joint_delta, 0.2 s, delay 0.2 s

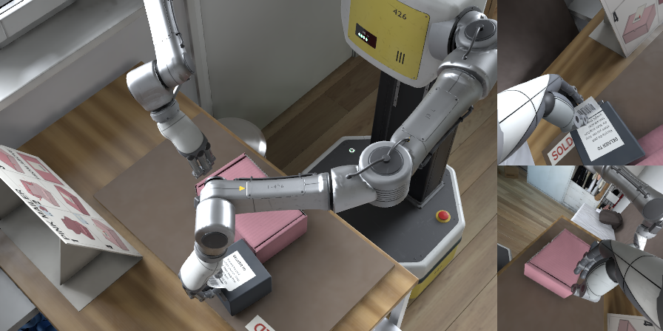R joints 88 60 -84 102 123 -50 -36, 624 -123 166, -7 1 -100, 9 100 1, 20, tips 16 33 134, 25 69 135, 7 68 135, -12 69 131. L joints 83 27 -74 56 81 -76 34, 794 95 113, -40 8 -91, -89 18 41, 15, tips 17 -39 134, 25 -70 135, 7 -71 135, -11 -59 132. Torso joints 696. Base. Camera 1228 713 1591, -39 -43 -82, -70 71 -4

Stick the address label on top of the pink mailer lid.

R500500500500500500500501t500500500i500500500m500500500r500500500 L504497502492502498496496t500496500i500500500m500500500r500503500 B500500500
